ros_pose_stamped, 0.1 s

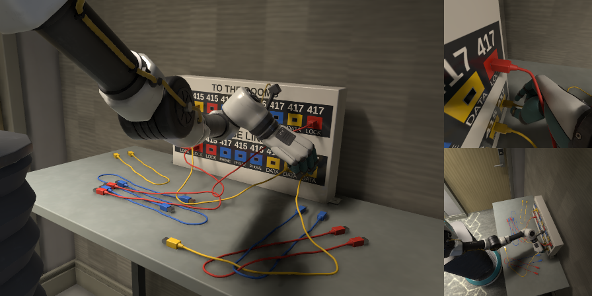R 611 -499 944, 48 -28 -83, -51 -86 0, 6, tips 15 32 124, 16 62 125, 7 44 68, -10 41 62, -21 40 56. Base. Camera -260 -454 1219, 95 18 -26, 19 -98 3
pose: {position: {x: 0.6109, y: -0.4986, z: 0.9442}, orientation: {x: 0.922, y: -0.252, z: 0.283, w: 0.075}}
gripper: {position: 0.0063}
thumb: {thumb_x: 0.0150, thumb_y: 0.0319, thumb_z: 0.1240}
index: {index_x: 0.0158, index_y: 0.0620, index_z: 0.1250}
middle: {middle_x: 0.0067, middle_y: 0.0444, middle_z: 0.0684}
ring: {ring_x: -0.0103, ring_y: 0.0406, ring_z: 0.0624}
little: {little_x: -0.0214, little_y: 0.0400, little_z: 0.0556}
base: {forward: 0.0000, left: 0.0000, turn_left: 0.000}

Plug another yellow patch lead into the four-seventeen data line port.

pose: {position: {x: 0.6085, y: -0.4967, z: 0.9522}, orientation: {x: 0.922, y: -0.252, z: 0.283, w: 0.075}}
gripper: {position: 0.0156}
thumb: {thumb_x: 0.0151, thumb_y: 0.0247, thumb_z: 0.1244}
index: {index_x: 0.0152, index_y: 0.0678, index_z: 0.1253}
middle: {middle_x: 0.0066, middle_y: 0.0434, middle_z: 0.0736}
ring: {ring_x: -0.0103, ring_y: 0.0402, ring_z: 0.0660}
little: {little_x: -0.0207, little_y: 0.0389, little_z: 0.0589}
base: {forward: 0.0000, left: -0.0001, turn_left: 0.000}
